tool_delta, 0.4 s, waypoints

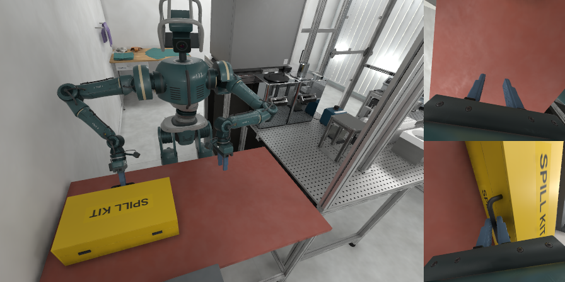R -392 746 623, 18 82 -55, 25 -58 -78, 12. L 76 666 691, 5 98 -21, -42 21 88, 39. Base. Camera 843, 2 60 80, 100 -4 0

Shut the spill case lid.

R500500499501499500509 L500500499
